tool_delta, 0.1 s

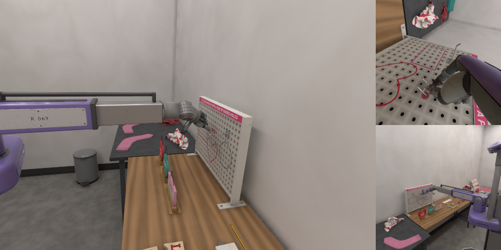R 120 281 916, 82 51 27, -32 1 95, 13, tips 23 43 121, 20 59 122, 4 83 123, -8 25 75, -17 29 66. Base. Camera 567, 2 29 96, 100 -6 0

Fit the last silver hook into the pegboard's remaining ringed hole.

R509499503500498500487t499502499i500497499m500501500r500500500l501500501
